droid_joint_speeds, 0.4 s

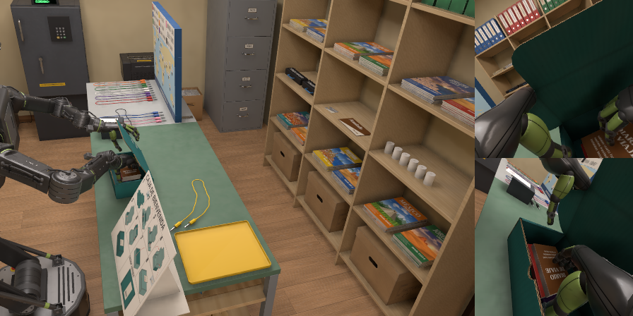R joints 77 42 -97 104 58 -28 22, 501 -40 895, 16 19 -97, 57 78 25, 82, tips 15 -1 125, 21 94 126, 2 97 126, -13 95 122, -27 95 107. L joints 55 37 -68 120 4 -75 83, 537 82 980, 48 -20 -85, -88 -8 -48, 77, tips 15 1 124, 23 -88 126, 4 -94 125, -12 -95 122, -28 -96 107. Torso joints 426. Base. Camera 371 -1544 1899, 34 78 -52, 93 -36 7

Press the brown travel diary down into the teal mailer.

[0.00, 0.00, 0.01, 0.01, -0.02, -0.01, 0.02, 0.29, 0.000, 0.000, 0.000, 0.000, 0.000, 0.000, 0.003, -0.007, -0.001, 0.000, 0.000, 0.000, 0.000, 0.000, 0.000, 0.07, 0.39, 0.04, 0.33, 0.54, 0.27, -0.18, 0.17, 0.000, 0.000, 0.000, -0.003, -0.013, -0.002, 0.000, 0.000, 0.000, 0.000, 0.000, 0.000, 0.000, 0.000, 0.000, -0.001, 0.000, -0.001, -0.002]
